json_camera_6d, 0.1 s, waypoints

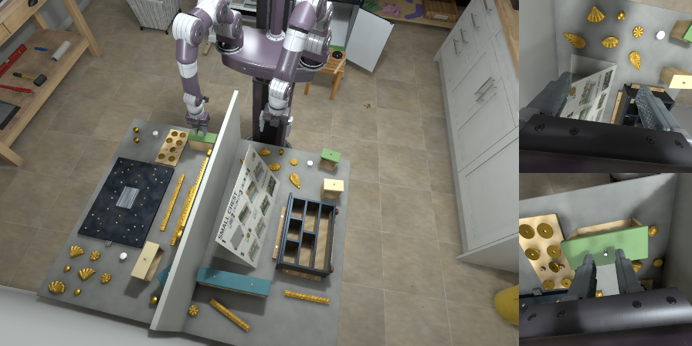R -280 -199 1387, -3 50 87, 98 17 -6, 30. L 62 -172 1164, -3 49 87, 97 22 -9, 94. Base. Camera 1255, 3 -49 -87
{"right": {"position": [-0.280, -0.199, 1.387], "rotation": [0.180, -0.852, 0.492, 0.983, 0.171, -0.063], "gripper": 0.030}, "left": {"position": [0.062, -0.172, 1.164], "rotation": [0.240, -0.844, 0.479, 0.970, 0.222, -0.094], "gripper": 0.094}, "base": [0.000, 0.000, 0.000]}

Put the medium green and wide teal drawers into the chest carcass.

{"right": {"position": [-0.280, -0.199, 1.387], "rotation": [0.180, -0.850, 0.494, 0.983, 0.171, -0.063], "gripper": 0.030}, "left": {"position": [0.062, -0.173, 1.165], "rotation": [0.240, -0.844, 0.480, 0.970, 0.222, -0.094], "gripper": 0.094}, "base": [0.000, 0.000, 0.000]}
